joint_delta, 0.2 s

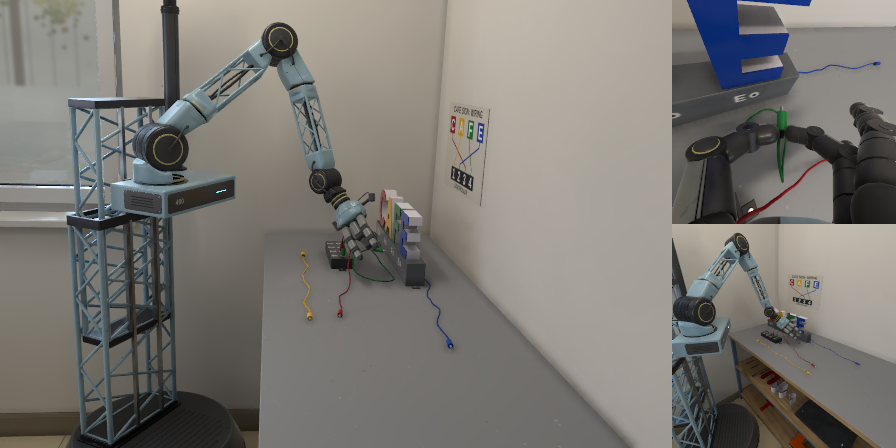R joints -60 46 -25 125 54 -26 71, 659 285 96, 72 -14 -68, 6 -97 25, 6, tips 0 -18 159, 30 95 176, 0 11 161, -30 94 177. Torso joints 630. Base. Camera 1334 -1477 630, -41 88 -24, 90 43 4

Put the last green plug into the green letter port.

R508496543507412465513494t500517488i500500500m500475483r500500500 B500500500
